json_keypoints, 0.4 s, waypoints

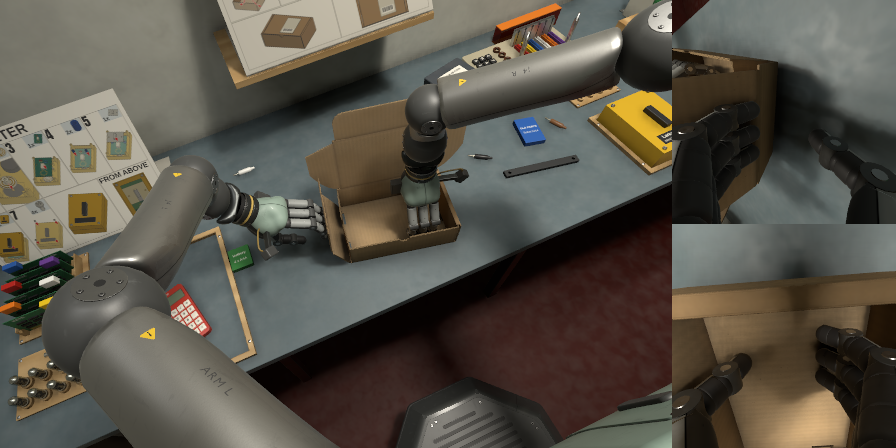R 568 -23 20, -1 0 -100, -98 21 1, 59, tips 0 -39 144, 23 37 146, 0 37 146, -23 37 146. L 597 213 68, -15 -62 -77, 16 75 -64, 45, tips 0 32 145, 23 -31 147, 0 -30 146, -23 -30 147. Base. Camera 179 243 763, 51 -11 -85, -38 -92 -11
{"right": {"points": [569.5, -23.8, 140.0, 606.7, -31.5, 19.6, 529.9, -15.2, 20.4], "thumb": [0.0, -39.2, 144.4], "index": [23.0, 37.1, 146.4], "middle": [0.0, 37.0, 146.4], "ring": [-23.0, 37.1, 146.5]}, "left": {"points": [614.7, 287.1, 160.5, 602.4, 237.1, 47.4, 592.0, 188.2, 88.6], "thumb": [0.0, 32.5, 144.7], "index": [23.0, -30.5, 146.9], "middle": [0.0, -30.0, 146.3], "ring": [-23.0, -30.2, 146.5]}, "base": [0.0, 0.0, 0.000]}

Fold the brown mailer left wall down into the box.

{"right": {"points": [565.3, -22.6, 123.3, 605.4, -31.6, 3.7, 527.1, -14.8, 3.0], "thumb": [0.0, -38.8, 145.1], "index": [23.0, 39.3, 147.5], "middle": [0.0, 39.8, 147.5], "ring": [-23.0, 39.3, 148.5]}, "left": {"points": [608.3, 252.8, 171.5, 595.2, 198.7, 60.4, 585.2, 151.3, 103.5], "thumb": [0.0, 32.7, 145.2], "index": [23.0, -30.2, 145.9], "middle": [0.0, -30.8, 146.8], "ring": [-23.0, -30.6, 146.6]}}
